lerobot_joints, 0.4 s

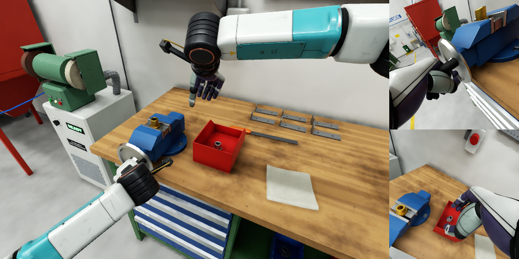R joints 110 45 -106 103 -118 81 -69, 599 -203 1188, 18 18 -97, 70 -71 0, 45, tips 15 17 122, 21 78 123, 4 78 123, -12 78 120, -27 80 107. L joints 43 19 -66 97 -3 -85 99, 564 4 945, 30 -18 -94, -85 -49 -18, 0, tips 34 -66 100, 16 -32 71, 5 -29 75, -8 -26 69, -19 -28 64. Torso joints 521. Camera 115 -29 1446, 77 -26 -59, -32 -95 0
{"right_j1.pos": 109.7, "right_j2.pos": 44.8, "right_j3.pos": -106.3, "right_j4.pos": 103.2, "right_j5.pos": -117.5, "right_j6.pos": 80.8, "right_j7.pos": -68.6, "right_grip.pos": 49, "right_thumb_x.pos": 14.9, "right_thumb_y.pos": 17.4, "right_thumb_z.pos": 121.8, "right_index_x.pos": 20.8, "right_index_y.pos": 77.8, "right_index_z.pos": 123.2, "right_middle_x.pos": 3.7, "right_middle_y.pos": 77.7, "right_middle_z.pos": 122.6, "right_ring_x.pos": -12.5, "right_ring_y.pos": 78.1, "right_ring_z.pos": 119.8, "right_little_x.pos": -27.4, "right_little_y.pos": 79.9, "right_little_z.pos": 106.8, "left_j1.pos": 43.1, "left_j2.pos": 18.6, "left_j3.pos": -66.3, "left_j4.pos": 97.0, "left_j5.pos": -2.9, "left_j6.pos": -85.2, "left_j7.pos": 98.5, "left_grip.pos": 0, "left_thumb_x.pos": 33.8, "left_thumb_y.pos": -65.8, "left_thumb_z.pos": 100.5, "left_index_x.pos": 16.3, "left_index_y.pos": -32.5, "left_index_z.pos": 71.5, "left_middle_x.pos": 5.3, "left_middle_y.pos": -29.3, "left_middle_z.pos": 75.0, "left_ring_x.pos": -8.2, "left_ring_y.pos": -25.8, "left_ring_z.pos": 68.5, "left_little_x.pos": -19.0, "left_little_y.pos": -28.3, "left_little_z.pos": 64.1, "t1.pos": 521.1}

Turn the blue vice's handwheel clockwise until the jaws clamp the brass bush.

{"right_j1.pos": 109.7, "right_j2.pos": 44.7, "right_j3.pos": -106.3, "right_j4.pos": 103.1, "right_j5.pos": -117.5, "right_j6.pos": 80.8, "right_j7.pos": -68.6, "right_grip.pos": 49, "right_thumb_x.pos": 15.0, "right_thumb_y.pos": 17.6, "right_thumb_z.pos": 121.6, "right_index_x.pos": 21.3, "right_index_y.pos": 78.3, "right_index_z.pos": 123.2, "right_middle_x.pos": 3.7, "right_middle_y.pos": 77.4, "right_middle_z.pos": 122.7, "right_ring_x.pos": -12.4, "right_ring_y.pos": 78.1, "right_ring_z.pos": 119.8, "right_little_x.pos": -27.7, "right_little_y.pos": 79.0, "right_little_z.pos": 106.9, "left_j1.pos": 40.5, "left_j2.pos": 17.8, "left_j3.pos": -69.4, "left_j4.pos": 88.0, "left_j5.pos": -6.4, "left_j6.pos": -76.4, "left_j7.pos": 103.1, "left_grip.pos": 0, "left_thumb_x.pos": 35.9, "left_thumb_y.pos": -64.1, "left_thumb_z.pos": 99.9, "left_index_x.pos": 16.4, "left_index_y.pos": -33.1, "left_index_z.pos": 74.6, "left_middle_x.pos": 5.7, "left_middle_y.pos": -29.0, "left_middle_z.pos": 73.8, "left_ring_x.pos": -8.6, "left_ring_y.pos": -25.7, "left_ring_z.pos": 68.0, "left_little_x.pos": -17.8, "left_little_y.pos": -28.8, "left_little_z.pos": 64.4, "t1.pos": 520.9}
